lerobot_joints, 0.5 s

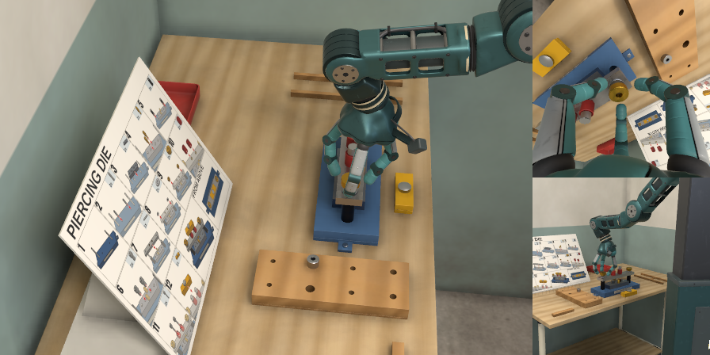R joints -36 38 44 -12 -109 -25, 463 268 921, 9 15 -98, 49 85 18, 47, tips 0 -32 153, 27 16 152, -27 16 152. Torso joints 845. Base. Camera -131 1168 1849, 49 -57 -66, -75 -66 0
{"j1.pos": -36.4, "j2.pos": 38.1, "j3.pos": 44.0, "j4.pos": -12.3, "j5.pos": -109.1, "j6.pos": -24.9, "grip.pos": 32, "thumb_x.pos": 0.0, "thumb_y.pos": -32.2, "thumb_z.pos": 152.6, "index_x.pos": 27.0, "index_y.pos": 15.6, "index_z.pos": 152.0, "middle_x.pos": -27.2, "middle_y.pos": 15.7, "middle_z.pos": 152.3, "t1.pos": 844.8, "forward.pos": 0.0, "left.pos": 0.0, "turn_left.pos": 0.0}

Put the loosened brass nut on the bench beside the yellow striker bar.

{"j1.pos": -32.5, "j2.pos": 36.5, "j3.pos": 47.1, "j4.pos": 20.1, "j5.pos": -105.5, "j6.pos": 43.3, "grip.pos": 32, "thumb_x.pos": 0.0, "thumb_y.pos": -32.3, "thumb_z.pos": 152.5, "index_x.pos": 27.1, "index_y.pos": 15.6, "index_z.pos": 151.9, "middle_x.pos": -27.3, "middle_y.pos": 16.2, "middle_z.pos": 152.1, "t1.pos": 844.8, "forward.pos": 0.0, "left.pos": 0.0, "turn_left.pos": 0.0}
